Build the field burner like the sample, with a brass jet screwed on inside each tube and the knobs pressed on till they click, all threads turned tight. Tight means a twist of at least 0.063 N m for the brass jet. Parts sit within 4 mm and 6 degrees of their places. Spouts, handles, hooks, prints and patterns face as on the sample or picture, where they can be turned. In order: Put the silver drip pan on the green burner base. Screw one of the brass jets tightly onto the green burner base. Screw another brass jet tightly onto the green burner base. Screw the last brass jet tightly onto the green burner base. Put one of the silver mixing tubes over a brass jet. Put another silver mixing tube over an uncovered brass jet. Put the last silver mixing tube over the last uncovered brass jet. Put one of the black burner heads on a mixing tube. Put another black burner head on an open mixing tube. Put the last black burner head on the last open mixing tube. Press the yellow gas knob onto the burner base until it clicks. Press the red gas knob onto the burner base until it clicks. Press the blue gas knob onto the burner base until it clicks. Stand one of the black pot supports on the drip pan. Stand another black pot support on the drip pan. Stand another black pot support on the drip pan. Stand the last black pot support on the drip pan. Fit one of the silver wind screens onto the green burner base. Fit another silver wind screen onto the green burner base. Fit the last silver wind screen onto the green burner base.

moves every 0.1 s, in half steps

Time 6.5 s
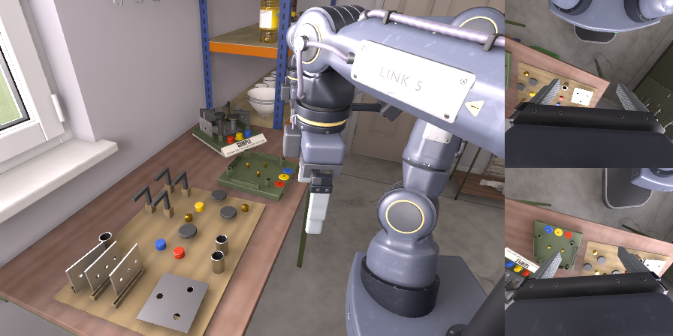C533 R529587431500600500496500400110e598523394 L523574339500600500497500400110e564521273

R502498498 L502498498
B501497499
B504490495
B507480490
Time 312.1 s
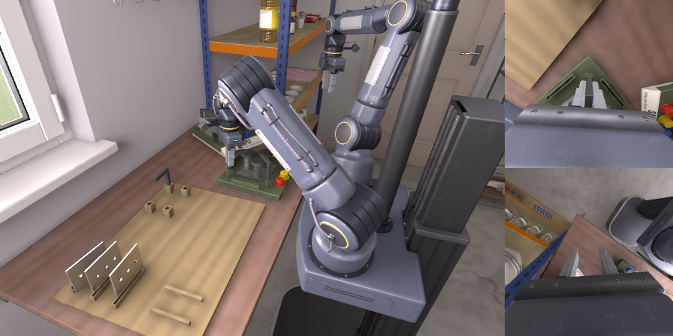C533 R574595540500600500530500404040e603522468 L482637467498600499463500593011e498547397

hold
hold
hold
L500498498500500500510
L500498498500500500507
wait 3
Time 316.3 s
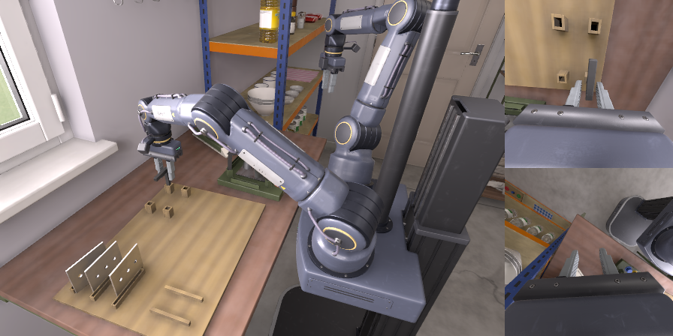C533 R574594540500600500530500404040e603522468 L433639447501600501405500531027e485559391

L502514498
L502506498
hold
hold
L502498498502500500473
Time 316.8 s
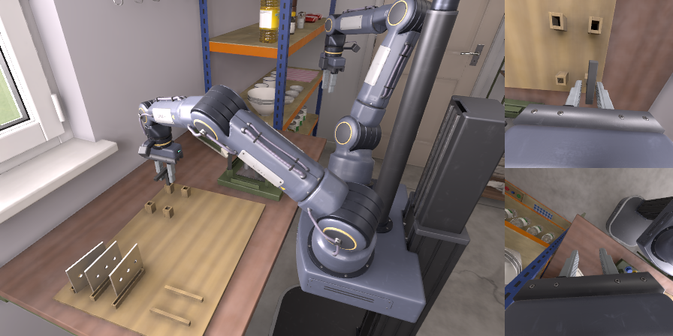C533 R574594540500600500530500404040e603522468 L434641447501600501405500531027e485559391

hold
hold
hold
hold
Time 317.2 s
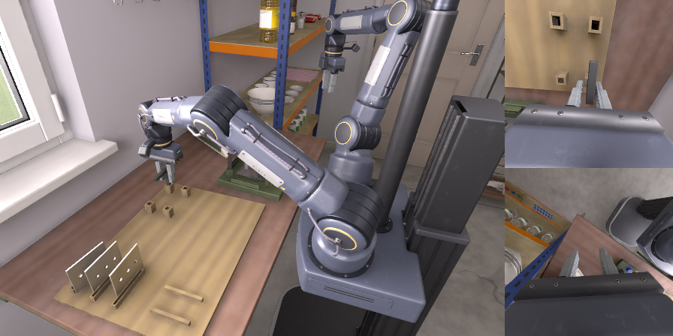C533 R574594540500600500530500404040e603522468 L434640447501600502405500531016e485559391

hold
hold
hold
L500496498
L500482498
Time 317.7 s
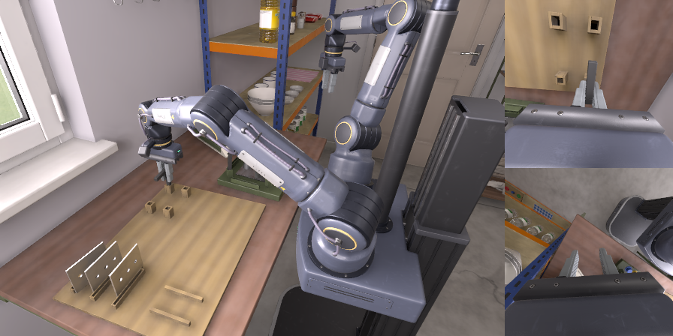C533 R574595540500600500530500404040e603522468 L434640447501600502405500531011e485559391

L502464498
L502448498500498500500
L506442500500496500500
L519446511500492500500
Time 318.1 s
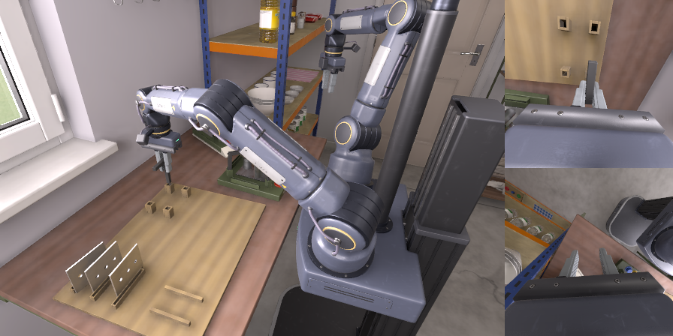C533 R574594540500600500530500404040e603522468 L434630447501600502404500529011e486556390

L537462526498486500500
L560480545498480500500
L579488561500476500500
L587490568500476500500
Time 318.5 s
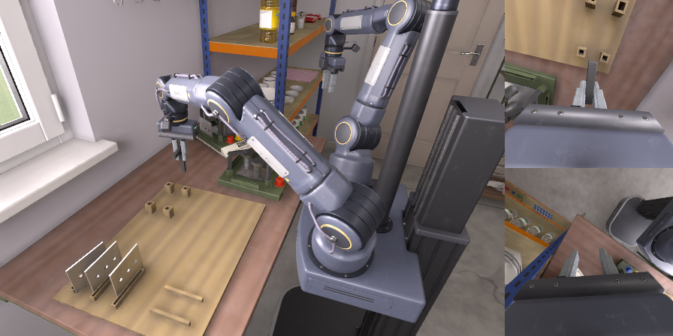C533 R574594540500600500530500404040e603522468 L447626458500600501401500515011e492552395

L589490570500476500500
L589490568500474500500
L589490568500474500500
L587490566500476500500
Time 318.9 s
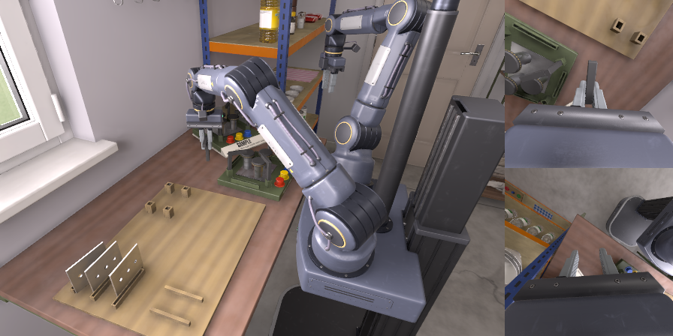C533 R574595540500600500530500404040e603522468 L466624474500600501400500496011e500549404

L589490570500476498500
L587490566500474500500
L589490568500474500500
L587490566500476500500
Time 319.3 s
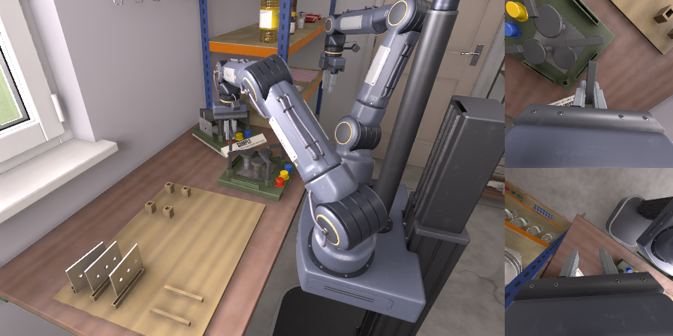C533 R574595540500600500530500404040e603522468 L484622489500600500402500478011e509549415

L581492560500478500500
L566500549500480500500
L548510536500482500500
L525516517500488500500
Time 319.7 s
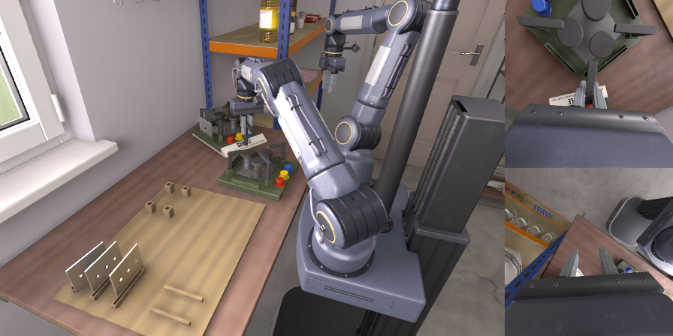C533 R574595540500600500530500404040e603522468 L496624499499600500407499464011e517553424

L510514506502494500500
L502510498
L500506496
L500504496
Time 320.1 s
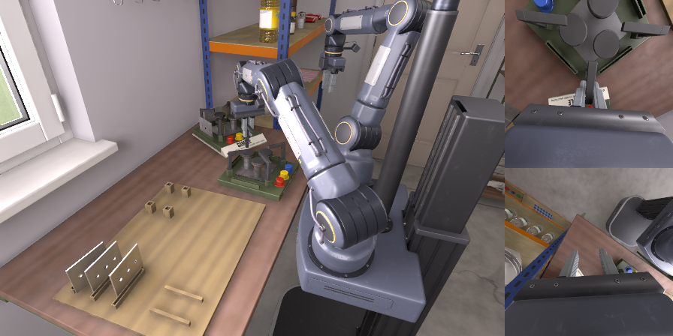C533 R574594540500600500530500404040e603522468 L497626500500600500407500463011e517553425

L502502498
L502500498
L502500498
hold
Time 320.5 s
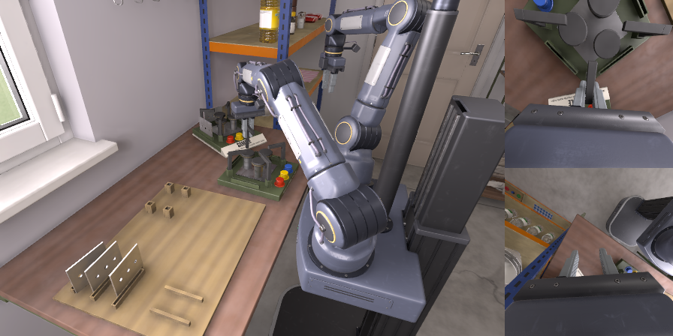C533 R574595540500600500530500404040e603522468 L497627500500600500407500463011e517554425

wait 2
L500498496
L500500496500498500500
L500502496
L502504496
